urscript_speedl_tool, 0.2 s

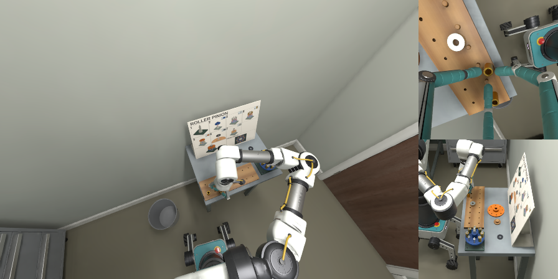R 61 855 202, 0 100 1, -56 0 -83, 25, tips 0 -19 199, 17 9 199, -16 9 199. Base. Camera 1724, 0 86 52, 100 0 0

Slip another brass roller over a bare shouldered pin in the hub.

speedl(in_tool([-0.001, -0.007, 0.063, 0.00, 0.00, 0.00]), a=5)
rq_move(219)
set_thumb([0.000, 0.000, 0.000])
set_index([0.000, 0.000, 0.000])
set_middle([0.000, 0.000, 0.000])
set_base([0.000, 0.000, 0.00])
